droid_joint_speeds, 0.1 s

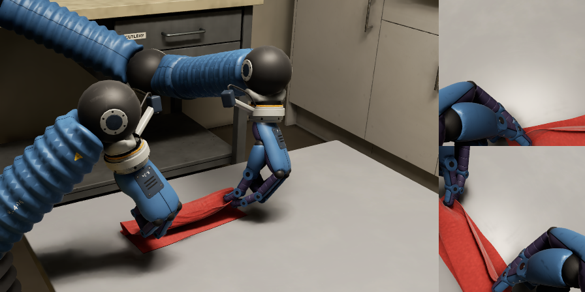R joints 43 24 -17 110 41 -115 60, 701 -205 39, -31 43 -85, 84 -29 -46, 0, tips 16 32 144, 15 43 143, 6 38 70, -9 36 57. L joints 72 11 -53 73 61 -93 39, 821 -80 37, -52 -13 -85, -83 30 46, 0, tips 16 -31 144, 15 -44 143, 6 -38 73, -9 -35 58. Torso joints 234. Camera 1002 -994 560, -21 89 -41, 97 24 3

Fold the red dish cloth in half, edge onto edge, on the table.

[0.00, 0.01, 0.00, 0.00, 0.03, 0.01, 0.00, 1.00, 0.000, 0.000, 0.000, 0.000, 0.000, 0.000, 0.000, 0.000, 0.000, 0.000, 0.000, 0.000, 0.00, -0.01, 0.00, -0.02, 0.01, -0.02, 0.03, 1.00, 0.000, 0.000, 0.000, 0.000, 0.000, 0.000, 0.000, 0.000, 0.000, 0.000, 0.000, 0.000, 0.002]
